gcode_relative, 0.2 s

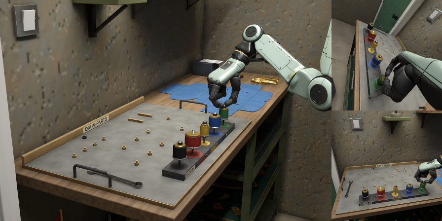R 465 -24 96, 0 0 -100, 48 88 0, 0, tips 22 42 129, 27 68 131, 8 53 77, -14 51 69. Base. Camera -165 1154 514, 57 -76 -31, -80 -60 1

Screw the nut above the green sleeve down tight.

G91 G1 X-0.1 Y-0.7 Z0.1 A0.0 B0.0 C-5.0 S0.2
M100 (middle) 0.0 0.9 -0.3
M100 (ring) 0.0 0.9 -1.5
